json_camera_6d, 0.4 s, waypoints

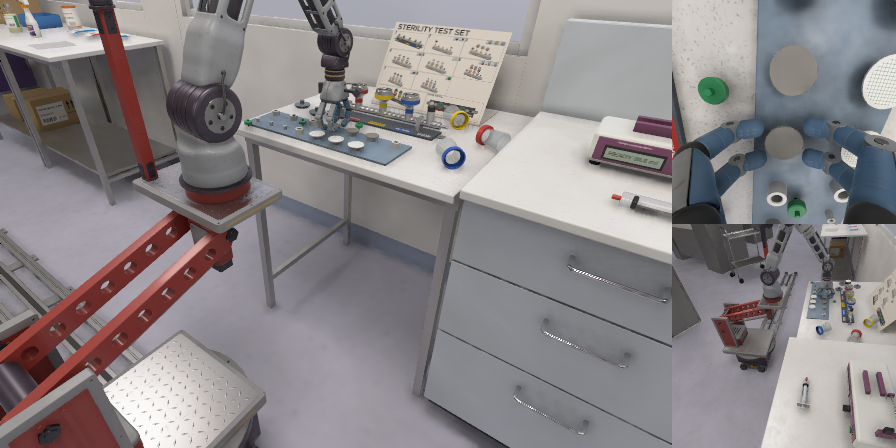R -6 -299 1255, -1 84 54, -48 47 -74, 38, tips 19 -27 131, 18 27 131, -18 27 131, -18 -27 131. Base. Camera 1316, 0 -83 -55
{"arm": {"position": [-0.006, -0.299, 1.255], "rotation": [0.875, 0.273, -0.400, -0.484, 0.471, -0.738], "gripper": 0.038, "thumb": [0.019, -0.027, 0.131], "index": [0.018, 0.027, 0.131], "middle": [-0.018, 0.027, 0.131], "ring": [-0.018, -0.027, 0.131]}, "base": [0.000, 0.000, 0.000]}

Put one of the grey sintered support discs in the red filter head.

{"arm": {"position": [-0.007, -0.301, 1.253], "rotation": [0.875, 0.273, -0.400, -0.484, 0.471, -0.737], "gripper": 0.038, "thumb": [0.019, -0.026, 0.131], "index": [0.018, 0.026, 0.131], "middle": [-0.018, 0.026, 0.131], "ring": [-0.018, -0.026, 0.131]}, "base": [0.000, 0.000, 0.000]}
